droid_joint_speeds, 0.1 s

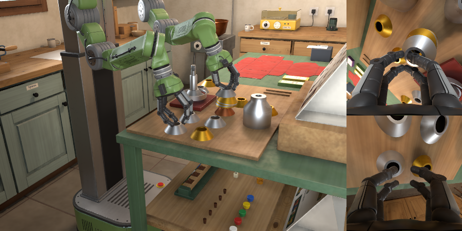R joints 16 -19 45 85 149 115 118, 493 -282 61, 30 5 -95, 94 16 31, 26, tips 18 -21 146, 18 21 147, -18 21 146, -18 -21 147. L joints -34 11 41 54 114 122 -153, 566 -14 104, 31 27 -91, -70 -59 -41, 0, tips 19 7 146, 18 -7 146, -18 -5 146, -18 6 146. Torso joints 737. Base. Camera 974 -1160 481, -46 80 -38, 87 49 -3

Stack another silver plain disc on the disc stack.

[0.00, 0.00, 0.00, 0.00, 0.00, 0.00, 0.00, 0.79, 0.000, 0.000, 0.000, 0.000, 0.000, 0.000, 0.000, 0.000, 0.000, 0.000, 0.000, 0.000, 0.00, 0.00, 0.00, 0.00, 0.00, 0.00, 0.00, 1.00, 0.001, 0.019, 0.015, 0.000, -0.031, 0.016, 0.000, -0.038, 0.023, 0.000, 0.042, 0.027, 0.000, 0.000, 0.000, 0.00]
